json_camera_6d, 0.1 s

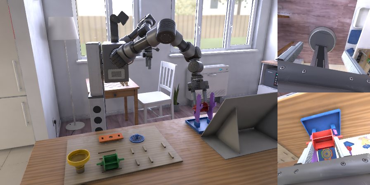R 356 57 1157, 11 99 -5, 96 -10 26, 55. L 79 -215 1652, 2 95 30, 13 30 -95, 110. Base. Camera 1384, -2 -95 -30
{"right": {"position": [0.356, 0.057, 1.157], "rotation": [-0.252, 0.081, 0.964, 0.961, -0.095, 0.259], "gripper": 0.055}, "left": {"position": [0.079, -0.215, 1.652], "rotation": [0.991, -0.062, 0.119, 0.132, 0.297, -0.946], "gripper": 0.110}, "base": [0.000, 0.000, 0.000]}

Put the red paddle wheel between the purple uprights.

{"right": {"position": [0.360, 0.067, 1.149], "rotation": [-0.253, 0.084, 0.964, 0.960, -0.102, 0.261], "gripper": 0.040}, "left": {"position": [0.078, -0.215, 1.652], "rotation": [0.991, -0.062, 0.119, 0.132, 0.297, -0.946], "gripper": 0.110}, "base": [0.000, 0.000, 0.000]}
